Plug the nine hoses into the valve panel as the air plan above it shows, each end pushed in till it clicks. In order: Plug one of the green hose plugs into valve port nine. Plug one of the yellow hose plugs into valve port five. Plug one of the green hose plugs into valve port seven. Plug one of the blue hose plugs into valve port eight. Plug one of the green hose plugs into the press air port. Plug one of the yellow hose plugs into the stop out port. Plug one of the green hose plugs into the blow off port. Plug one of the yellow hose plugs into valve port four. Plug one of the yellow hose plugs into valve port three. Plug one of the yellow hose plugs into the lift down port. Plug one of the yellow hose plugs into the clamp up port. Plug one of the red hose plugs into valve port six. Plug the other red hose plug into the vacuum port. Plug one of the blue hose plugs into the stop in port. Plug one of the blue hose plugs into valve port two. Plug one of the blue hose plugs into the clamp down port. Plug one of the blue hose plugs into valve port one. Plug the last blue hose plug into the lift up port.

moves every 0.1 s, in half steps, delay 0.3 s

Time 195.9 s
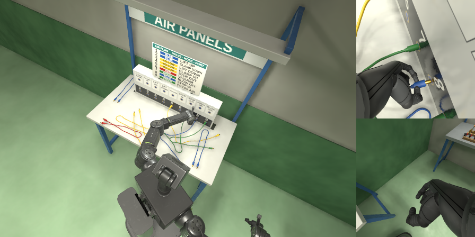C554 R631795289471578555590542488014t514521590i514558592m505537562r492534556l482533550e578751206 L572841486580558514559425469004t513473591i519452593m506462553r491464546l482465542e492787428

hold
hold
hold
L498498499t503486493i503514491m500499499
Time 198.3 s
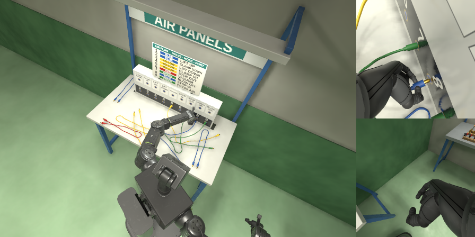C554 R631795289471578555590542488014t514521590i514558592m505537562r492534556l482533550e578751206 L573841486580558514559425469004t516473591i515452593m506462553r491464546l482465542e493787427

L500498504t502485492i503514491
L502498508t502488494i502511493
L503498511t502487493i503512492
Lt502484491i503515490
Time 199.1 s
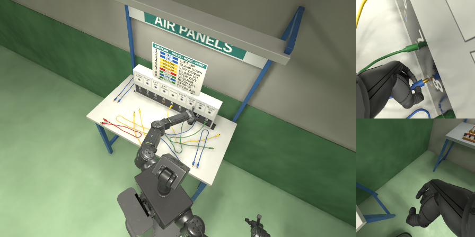C554 R631795289471578555590542488014t514521590i514558592m505537562r492534556l482533550e578751206 L573842487580558514559425469004t516474591i515452593m506462552r491464546l482465542e493787427

hold
hold
L499498502
hold
hold
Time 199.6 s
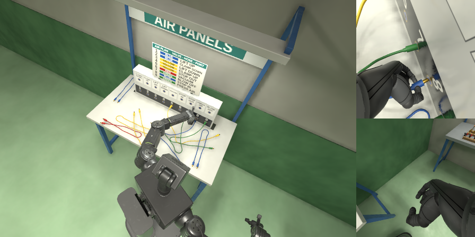C554 R631795289471578555590542488014t514521590i514558592m505537562r492534556l482533550e578751206 L573842487580558514559425469004t515473591i515452593m506462553r491464546l482465542e493787427

L498498499
L496498495
L497498494
L499496493t504478486i505521484
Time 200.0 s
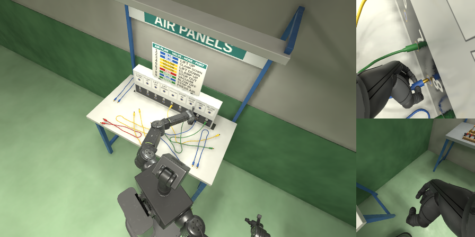C554 R631795289471578555590542488014t514521590i514558592m505537562r492534556l482533550e578751206 L573842487580558514559425469004t515473591i515452593m506462553r491464546l482465542e493787427

Lt503483490i504517488m500500499
Lt502487493i502513492
L499498497t502488494i503512493
Li502512492
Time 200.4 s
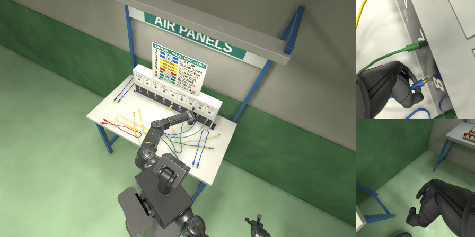C554 R631795289471578555590542487014t514521590i514558592m505537562r492534556l482533550e578751206 L573842486580558514559425469004t515473591i515452593m506462553r491464546l482465542e492787428

hold
hold
hold
hold
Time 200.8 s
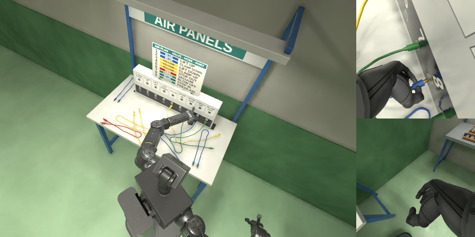C554 R631795289471578555590542487014t514521590i514558592m505537562r492534556l482533550e578751206 L573841486580558514559425469004t516473591i515452593m506462552r491464546l482465542e492787428

L497498498
hold
hold
hold
hold
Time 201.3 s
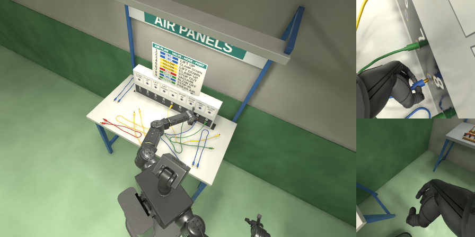C554 R631795289471578555590542487014t514521590i514558592m505537562r492534556l482533550e578751205 L573841486580558514559425469004t516474591i515452593m506462552r491464546l482465542e492787428

Lt500488494m500500501
hold
L499498502
L501496503
L502496505
L502498505
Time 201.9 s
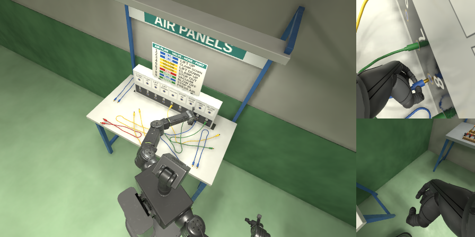C554 R631795289471578555590542488014t514521590i514558592m505537562r492534556l482533550e578751205 L573841486580558514559425469004t516474591i515452593m506462553r491464546l482465542e492787428

L502498505
Lt501486493i503513492
Lt501484491i503515490
L498500499t502482489i504517488
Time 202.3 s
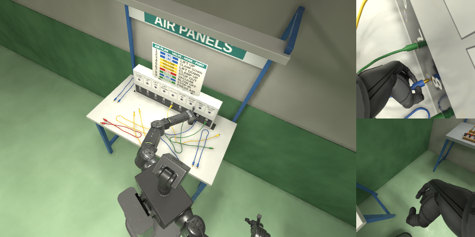C554 R631795289471578555590542487014t514521590i514558592m505537562r492534556l482533550e578751205 L573841486580558514559425469004t516474591i515452593m506462553r491464546l482465542e493787427

hold
hold
hold
hold
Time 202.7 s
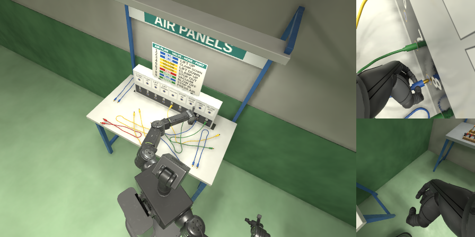C554 R631795289471578555590542488014t514521590i514558592m505537562r492534556l482533550e578751206 L573841487580558514559425469004t515473591i515452593m506462553r491464546l482465542e493787427

hold
L497498501t501487493i503512492m500500499
Li503512493
L496498503
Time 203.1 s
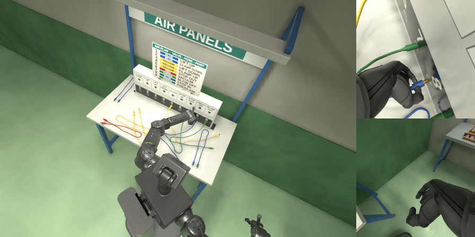C554 R631795289471578555590542487014t514521590i514558592m505537562r492534556l482533550e578751206 L573841486580558514559425469004t515474591i515452593m506462553r491464546l482465542e493787427

hold
L498498503
Lt501485492i503514491m500500501
L500498504t502483490i504516489
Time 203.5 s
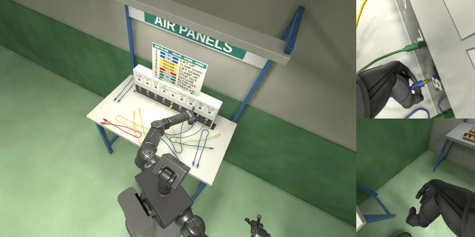C554 R631795289471578555590542488014t514521590i514558592m505537562r492534556l482533550e578751206 L573841487580558514559425469004t515474591i515452593m506462552r491464546l482465542e493787427

Lt503481489i504518487
L502500505t503479487i505520485
L498500499t504477484i506522482
Lt504476484
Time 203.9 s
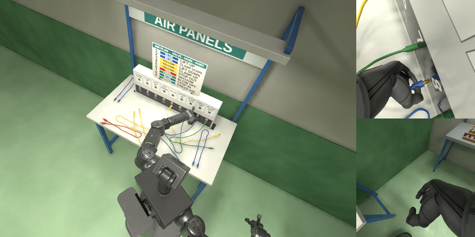C554 R631795289471578555590542488014t514521590i514558592m505537562r492534556l482533550e578751206 L573841487580558514559425469004t514473591i515452593m506462553r491464546l482465542e493787427

L497500501
hold
hold
hold
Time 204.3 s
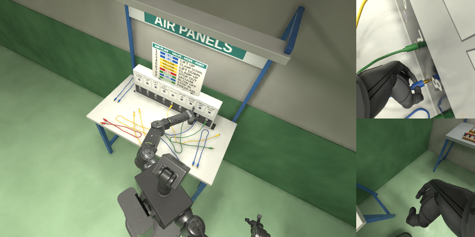C554 R631795289471578555590542488014t514521590i514558592m505537562r492534556l482533550e578751206 L573841487580558514559425469004t515473591i515452593m506462553r491464546l482465542e493787427

hold
L498498499
L497496498
hold
L496494500t503479486i505520484
L497496501t502483489i504517488m500500499
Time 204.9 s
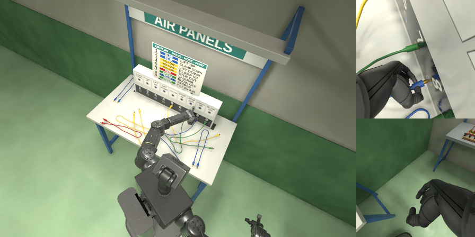C554 R631795289471578555590542488014t514521590i514558592m505537562r492534556l482533550e578751206 L573841487580558514559425469004t515473591i515452593m506462553r491464546l482465542e493787427

L499496502t501488493i503512492
L501498503
L502498505
Lt501486492i503514491
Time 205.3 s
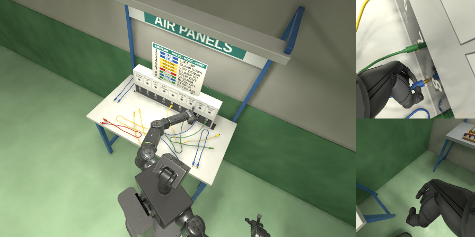C554 R631795289471578555590542487014t514521590i514558592m505537562r492534556l482533550e578751206 L573841487580558514559425469004t515473591i515452593m506462553r491464546l482465542e492787428

L503498506t502484491i504516489m500500501
Lt503482489i504518487
L498500499t503479487i505521484
L498498499t504478486i505522483
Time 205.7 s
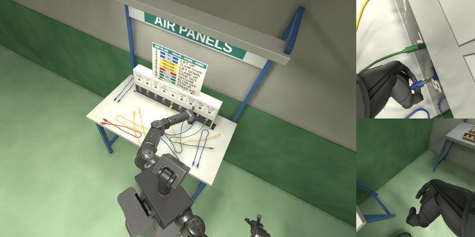C554 R631795289471578555590542488014t514521590i514558592m505537562r492534556l482533550e578751206 L573841487580558514559425469004t514473591i515451593m506462552r491464546l482465542e493787427

hold
hold
hold
hold
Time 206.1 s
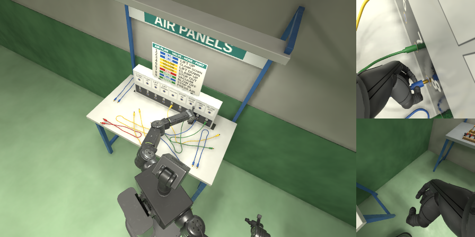C554 R631795289471578555590542488014t514521590i514558592m505537562r492534556l482533550e578751206 L573841487580558514559425469004t514473591i515451593m506462553r491464546l482465542e493787427

Lt504477485i505522482
hold
hold
hold
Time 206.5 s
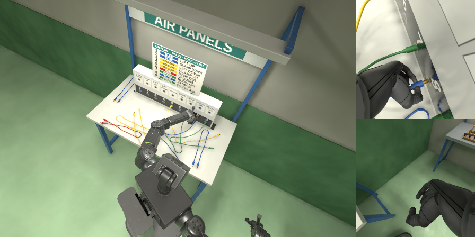C554 R631795289471578555590542487014t514521590i514558592m505537562r492534556l482533550e578751206 L573841487580558514559425469004t514473591i515451593m506462553r491464546l482465542e493787428

hold
hold
hold
hold
hold
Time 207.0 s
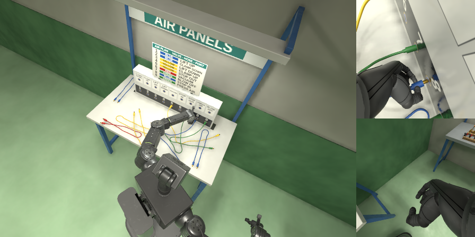C554 R631795289471578555590542488014t514521590i514558592m505537562r492534556l482533550e578751206 L573841487580558514559425469004t514473591i515452593m506462553r491464546l482465542e493787428

hold
hold
hold
hold
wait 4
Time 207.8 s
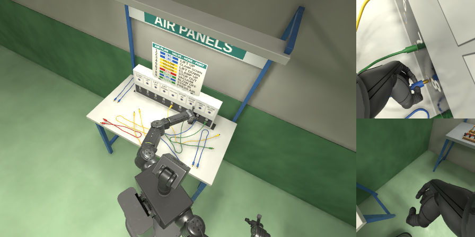C554 R631795289471578555590542488014t514521590i514558592m505537562r492534556l482533550e578751206 L573841487580558514559425469004t514473591i515452593m506462553r491464546l482465542e493787428

hold
hold
hold
Lt505477483i505521483
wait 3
L497500496
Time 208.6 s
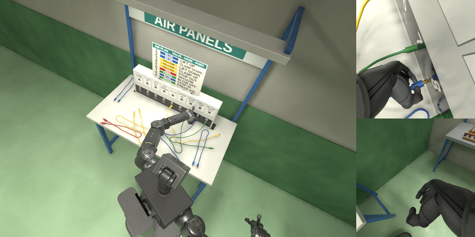C554 R631795289471578555590542488014t514521590i514558592m505537562r492534556l482533550e578751206 L573841487580558514559425469004t514473591i515452592m506462553r491464546l482465542e493787428

L496500495
L497504494t504478485i504520485
L498506495t504483489i504516489m500500499
L499506497t503487493i502512493
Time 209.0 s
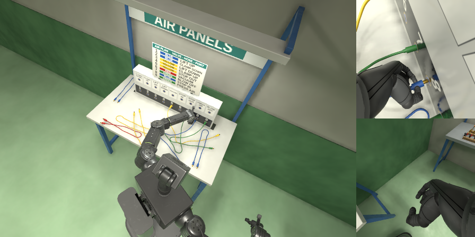C554 R631795289471578555590542488014t514521590i514558592m505537562r492534556l482533550e578751206 L573841487580558514559425469004t514473591i515452593m506462553r491464546l482465542e493787428

Lt503488493i502511493
hold
L498500499
hold
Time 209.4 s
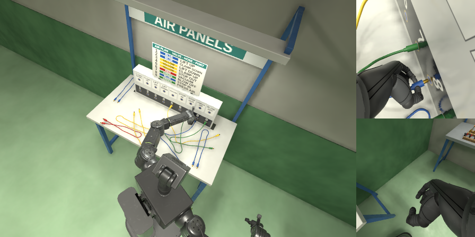C554 R631795289471578555590542487014t514521590i514558592m505537562r492534556l482533550e578751205 L573842487580558514559425469004t515473591i516452593m506462552r491464546l482465542e492787427

hold
hold
L497498498
L494498499
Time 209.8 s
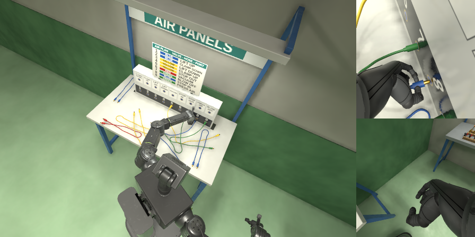C554 R631795289471578555590542487014t514521590i514558592m505537562r492534556l482533550e578751205 L573842487580558514559425469004t515473591i519452593m506462552r491464546l482465542e493787427

L493498501
L496500503t503488493i498512492m500500501
L500500504
L503498506
L502498505
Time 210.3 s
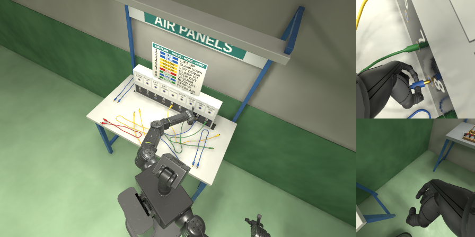C554 R631795289471578555590542488014t514521590i514558592m505537562r492534556l482533550e578751205 L572842487580558514559425469004t515473591i519452593m506462552r491464546l482465542e492787427

Lt504486493i500513492
L498500503t504485493i500514491
Lt505483491i502516489
Lt505480489i504517488
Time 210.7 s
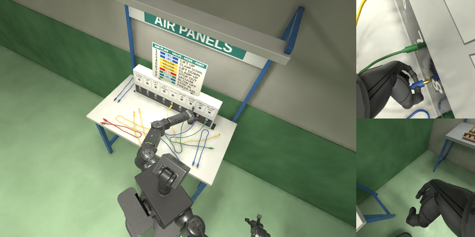C554 R631795289471578555590542488014t514521590i514558592m505537562r492534556l482533550e578751206 L573842487581558514559425469004t515474590i518452593m506462553r491464546l482465542e493787427

Lt505478487i504519486
Lt505475484i505521483
L498498503
L499496506
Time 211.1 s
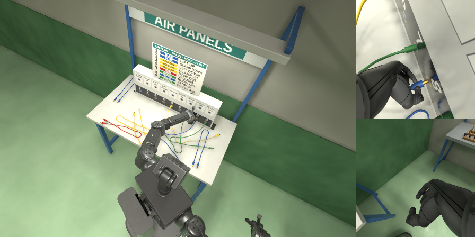C554 R631795289471578555590542488014t514521590i514558592m505537562r492534556l482533550e578751206 L573842488581557514559425469005t515474590i515452593m506462553r491464546l482465542e494787427

L499492506
L499492506t505478486i505520484
L499490506t505477485i505521484
L498490508t505476484i506521483
